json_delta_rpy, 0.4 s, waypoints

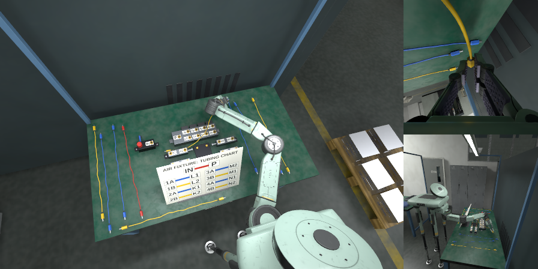R 943 -93 100, 48 -58 -66, 88 30 37, 12. Base. Camera 279 339 1189, 39 -18 -90, -27 -96 8

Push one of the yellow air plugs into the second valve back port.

{"arm": {"position": {"x": -54.4, "y": 75.1, "z": 129.2}, "rotation": {"roll": -9.6, "pitch": -5.6, "yaw": 26.6}, "grip": 0.00}, "base": {"forward": 0.1, "left": -0.2, "turn_left": 0.0}}
